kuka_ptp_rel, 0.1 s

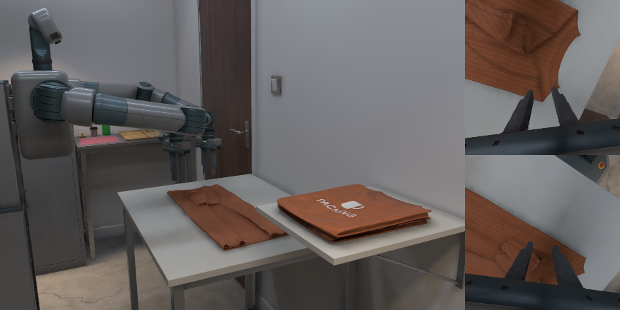R joints 80 13 -95 99 79 -85 66, 539 30 915, 0 -1 -100, -37 93 -1, 42. L joints 88 22 -110 66 -83 69 -108, 736 173 886, 0 -1 -100, -47 88 0, 41. Torso joints 775. Base. Camera 55 -1622 1411, 40 89 -23, 91 -41 -1

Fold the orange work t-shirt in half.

R: PTP_REL {A1 -0.25, A2 -2.36, A3 -0.33, A4 -2.37, A5 -0.16, A6 0.37, A7 3.13}
L: PTP_REL {A1 -0.44, A2 -0.42, A3 0.17, A4 -1.24, A5 -0.09, A6 -0.06, A7 -3.92}
